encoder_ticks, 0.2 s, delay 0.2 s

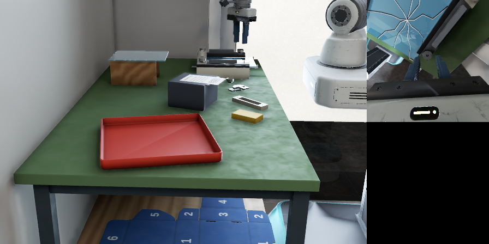R joints 36 18 125 0 37 100, 392 -242 104, 0 1 -100, 70 -72 -1, 33. Torso joints 484. Base. Camera 428 1509 402, 10 -93 -34, -99 -11 0
2459,2257,3472,2050,2468,3182,33,484,0,0,2048

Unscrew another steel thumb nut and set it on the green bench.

2460,2260,3473,2051,2464,3261,33,484,0,0,2048
